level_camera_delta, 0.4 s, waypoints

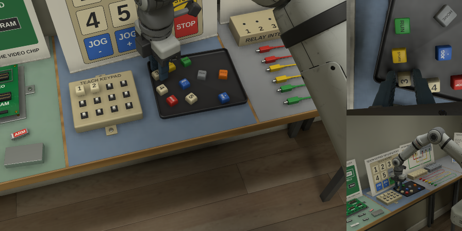R -44 663 593, 0 100 0, 55 0 -83, 26. Camera 685, -1 82 57, 100 2 0

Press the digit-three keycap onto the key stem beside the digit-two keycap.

R500500500500500500474
